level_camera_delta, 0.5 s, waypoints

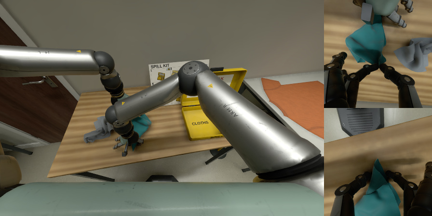R -164 629 221, -1 100 0, -100 -1 -2, 35, tips 0 -27 145, 23 103 129, 0 25 146, -23 101 130. L -203 510 362, 1 100 0, -99 1 -16, 0, tips 0 13 144, 23 -78 145, 0 -5 144, -23 -84 143. Base. Head 0 52. Camera 647, 0 79 61, 100 0 0

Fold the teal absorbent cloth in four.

R500501500500500500483t500508500i500500500m500491500r500502499 L500500500500500500499t500490496i500500500m500511495r500494496 B500500500
